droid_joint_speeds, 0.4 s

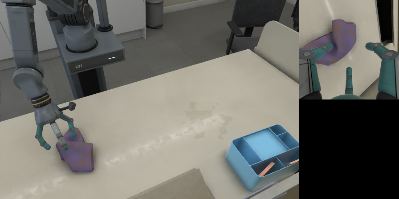R joints 29 44 109 75 22 -61, 599 -204 92, 49 10 -87, 59 -77 25, 92, tips 0 -54 146, 47 27 146, -47 27 146. Torso joints 498. Camera 1159 -114 768, -65 29 -70, 42 91 0

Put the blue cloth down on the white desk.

[0.17, -0.47, 0.24, -0.66, 0.19, 0.45, 0.35, 0.000, 0.000, 0.000, 0.000, 0.000, 0.000, 0.000, 0.000, 0.000, 0.000]
